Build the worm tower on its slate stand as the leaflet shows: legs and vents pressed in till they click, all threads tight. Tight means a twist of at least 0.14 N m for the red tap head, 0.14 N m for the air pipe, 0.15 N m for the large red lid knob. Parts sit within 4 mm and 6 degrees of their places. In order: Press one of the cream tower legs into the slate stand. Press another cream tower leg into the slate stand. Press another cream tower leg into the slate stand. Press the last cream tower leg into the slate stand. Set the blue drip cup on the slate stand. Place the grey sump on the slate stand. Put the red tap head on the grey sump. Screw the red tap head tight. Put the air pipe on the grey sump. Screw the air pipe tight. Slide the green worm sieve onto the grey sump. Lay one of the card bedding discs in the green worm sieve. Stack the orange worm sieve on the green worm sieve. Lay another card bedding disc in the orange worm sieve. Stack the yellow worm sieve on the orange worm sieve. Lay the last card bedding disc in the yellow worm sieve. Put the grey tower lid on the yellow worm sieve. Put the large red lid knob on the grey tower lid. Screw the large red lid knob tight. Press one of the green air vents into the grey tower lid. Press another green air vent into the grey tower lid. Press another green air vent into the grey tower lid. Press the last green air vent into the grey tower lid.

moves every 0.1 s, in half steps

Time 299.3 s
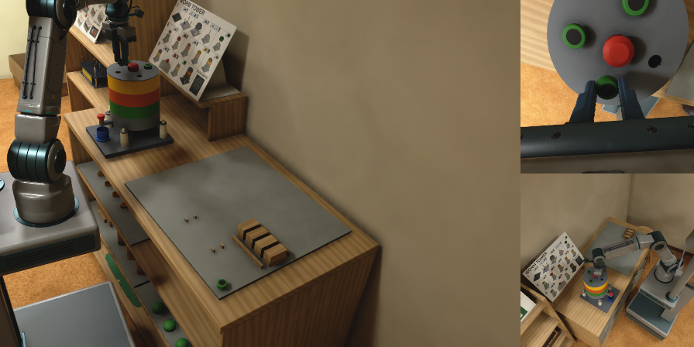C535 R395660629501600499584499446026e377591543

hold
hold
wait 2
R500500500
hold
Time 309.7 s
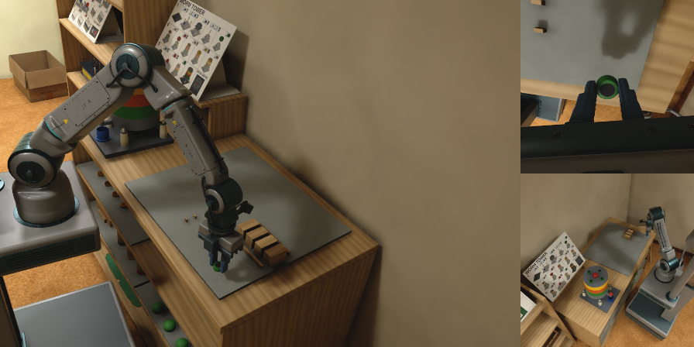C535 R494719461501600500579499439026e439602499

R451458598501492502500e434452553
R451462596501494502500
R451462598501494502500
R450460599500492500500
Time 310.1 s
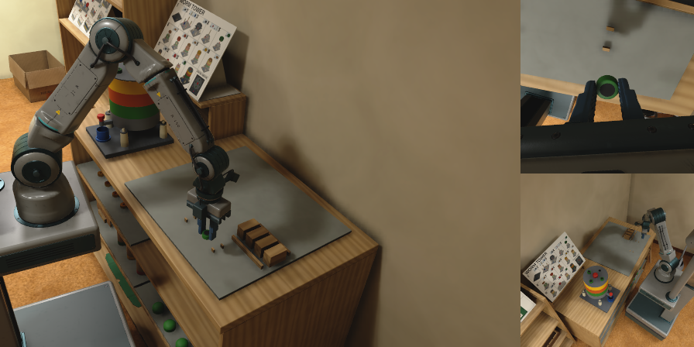C535 R486712478500600500582500442026e425593508

R450460599500492500500
R450460599501492502500
R451460598501494502500
R451460598501494502500
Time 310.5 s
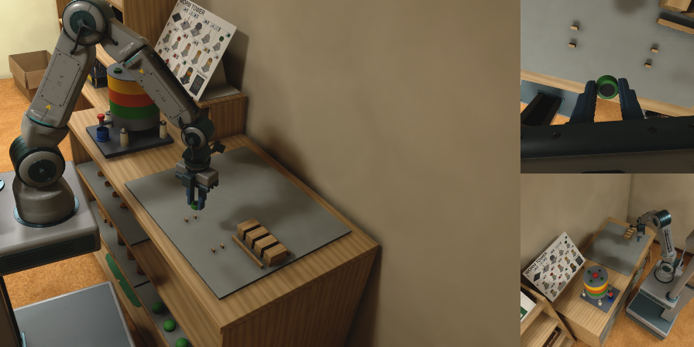C535 R475703501500600500585500447026e409585512

R450460599500492500500
R450460599500492500500
R450462599501492502500
R451462598501494502500
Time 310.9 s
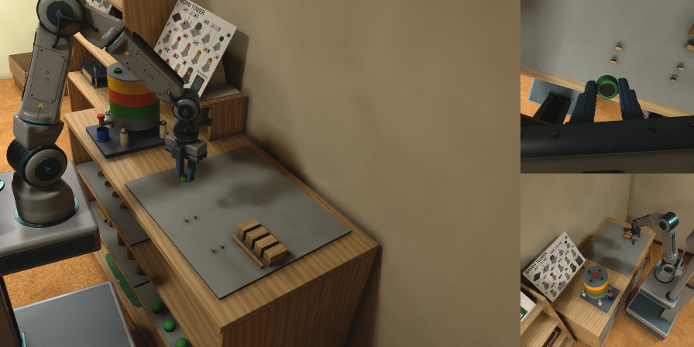C535 R466695518501600499587499451026e396581510

R452460600501494502500
R451460598502492499500
R451460598502492499500
R451460598501492502500
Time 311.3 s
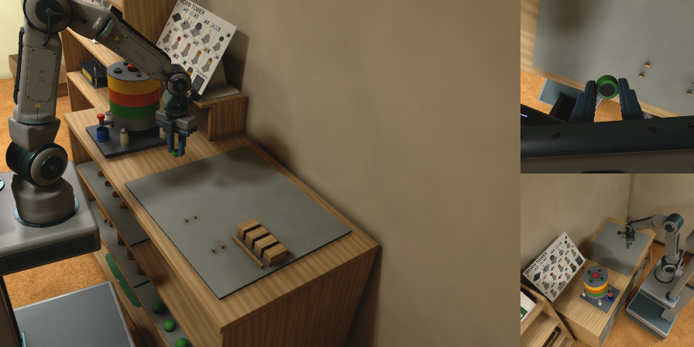C535 R455687541501600500590499456026e389579508

R450460599501494502500
R450462599501494502500
R450462599500492500500
R451460598500492500500
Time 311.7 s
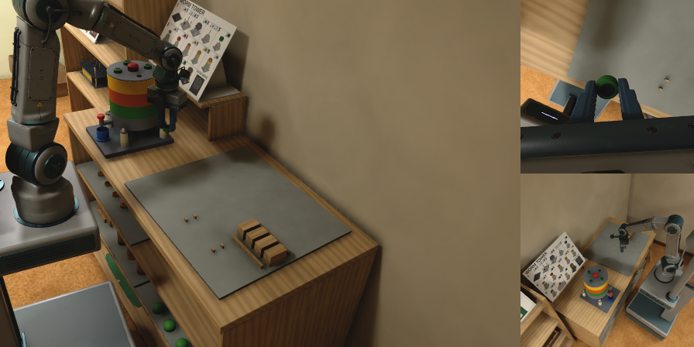C535 R445678561500600500592500460026e386579510

R451462598500492500500e490504531
R451460598503494501500
R450460599503492501500
R451460598500494500500
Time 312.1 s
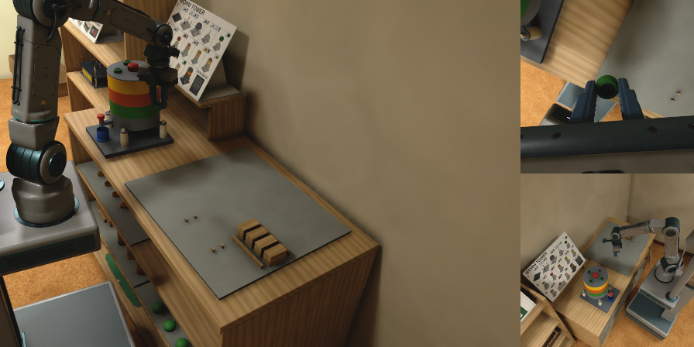C535 R435670581500600500594500465026e384580516

R451462598500492500500
R450462599500492500500
R451462598501492502500
R451460598501494502500
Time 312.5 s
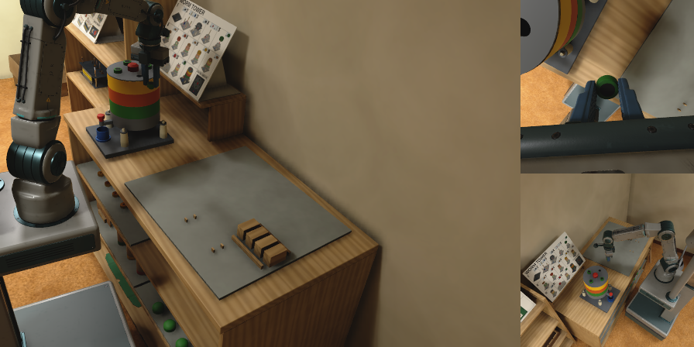C535 R425662601500600500595500470026e384583526

R451464598500494500500
R450476599502492499500
R451490596502492499500e489534570
R464516573
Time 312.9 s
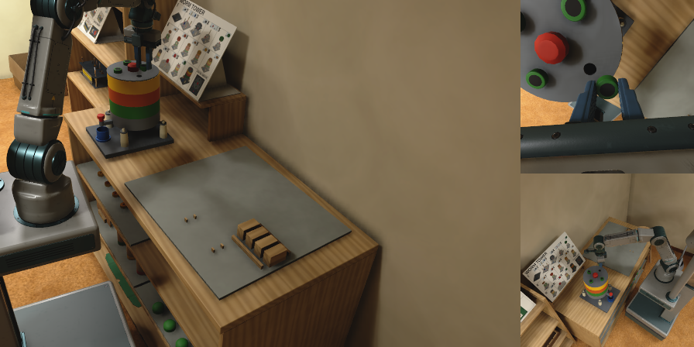C535 R415657621500600500597500475026e383589540

R478534545
R492530517
hold
R500500500500498500500
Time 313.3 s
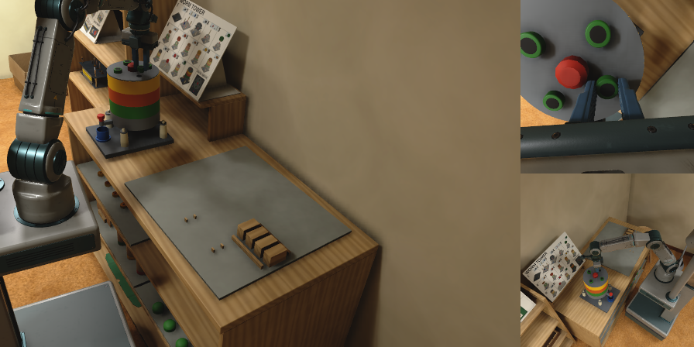C535 R412662627500600500597500476026e382592545

hold
hold
R499500498
R499500492
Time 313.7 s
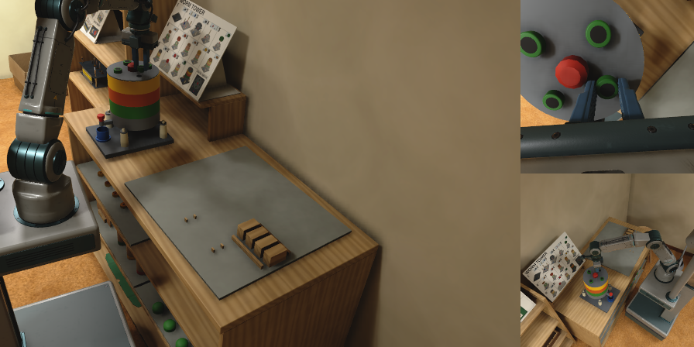C535 R412662627500600500597500476026e382592545

R498502490
R497502488
R498502490
R498500490
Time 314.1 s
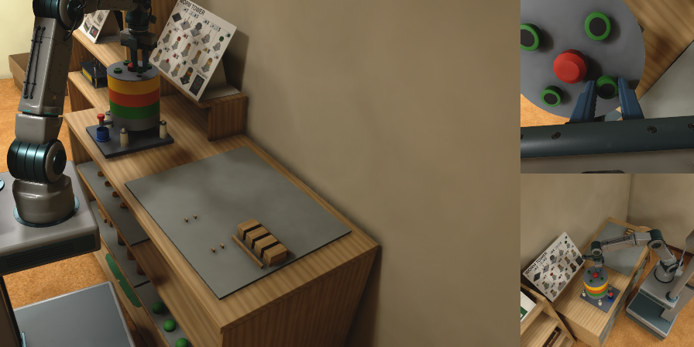C535 R412662625500600500597500476026e382591543

R499502487
R497502488
R499504492
R498508495
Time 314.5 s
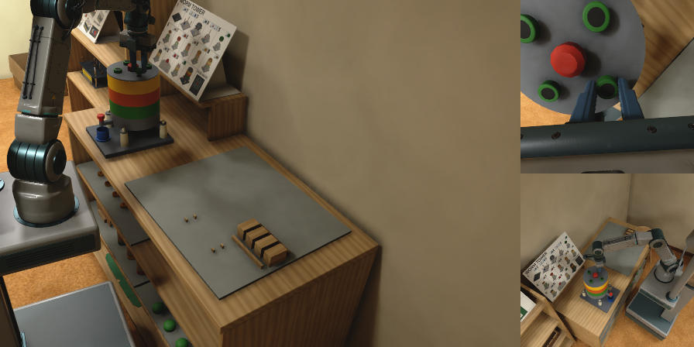C535 R411663623500600500597500476026e381590541

R499510498
R499510498
R500512500
R502512499
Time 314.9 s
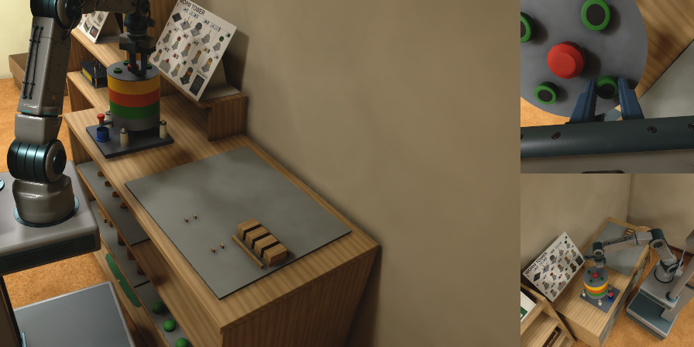C535 R411665623500600500597500476026e381590541

R500510500
R500510500
R500516500
R500520500
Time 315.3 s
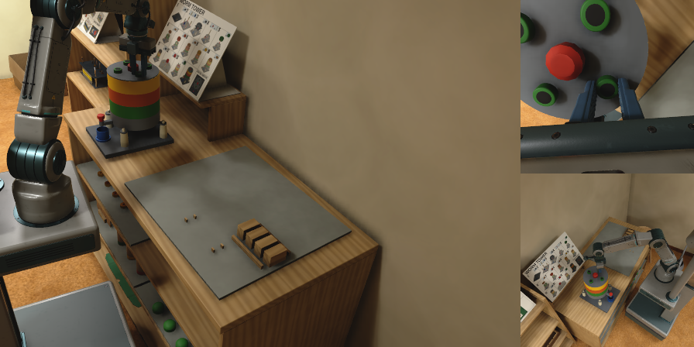C535 R411666623501600500597499476026e381590541

R500524500
R500526500
R501502502500500500500
R501502502498500501500
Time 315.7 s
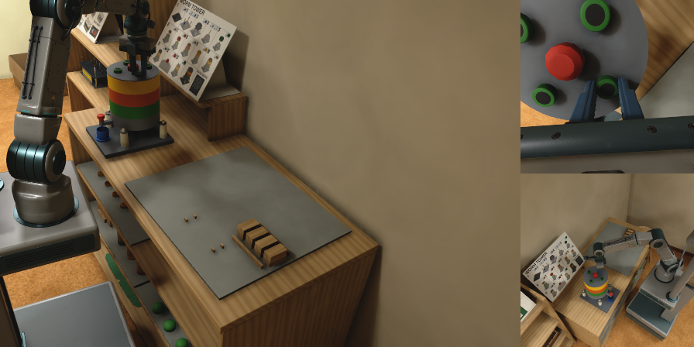C535 R411666623501600501597499476026e381590541

hold
hold
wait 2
R499498498
R499494498
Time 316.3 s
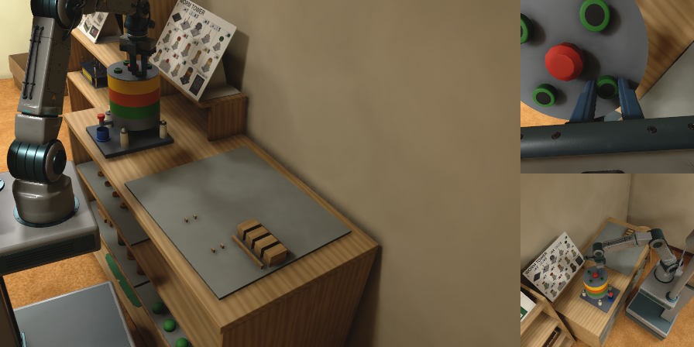C535 R411666623501600500597499476026e381590541

hold
hold
R499494498
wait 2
R500498500500500500516
R500496500
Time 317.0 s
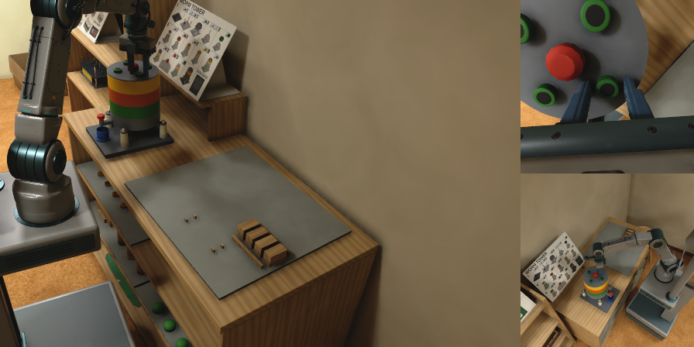C535 R411665623501600500597499476042e381590541

R500478500
R501454497
R497432484
R492426466
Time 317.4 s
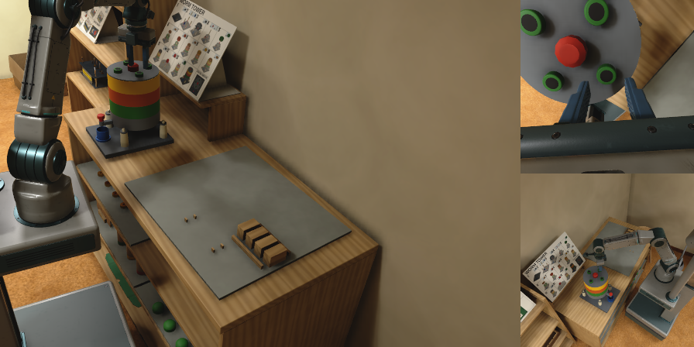C535 R411656621501600500597499476042e381589539

R485440446
R479462428
R477480418
R476488416
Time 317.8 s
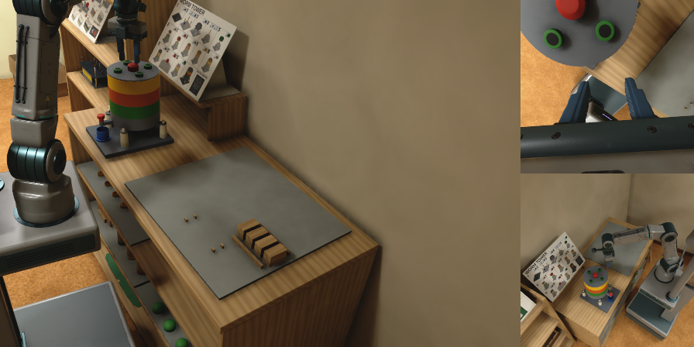C535 R407649609501600501597499476042e379582525

R480492426
R484494439
R489498465
R496500486
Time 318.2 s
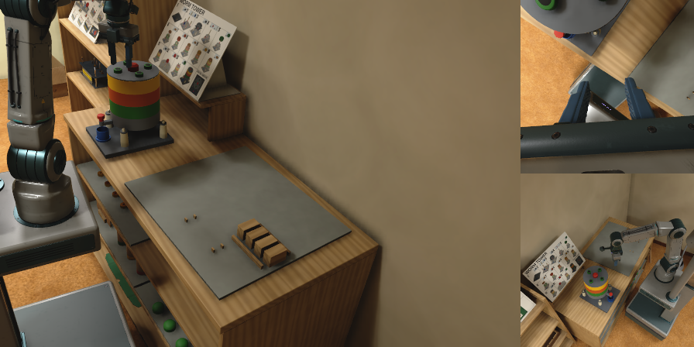C535 R404647596501600501597499476042e378579512

hold
hold
hold
hold
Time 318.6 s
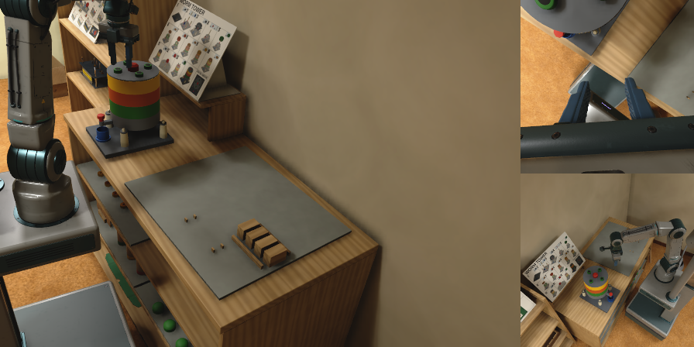C535 R404647596501600500597499476042e378579512

hold
hold
hold
hold
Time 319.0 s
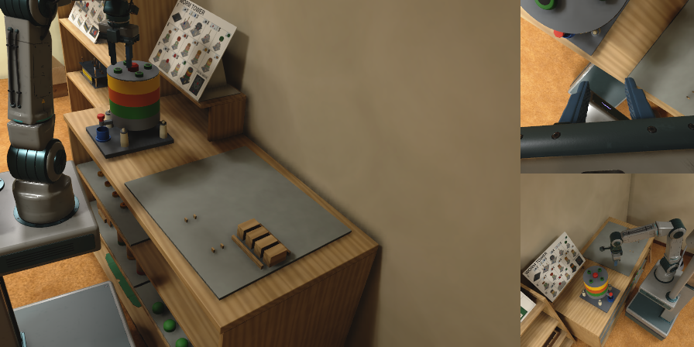C535 R404647596501600500597499476042e378579512

done
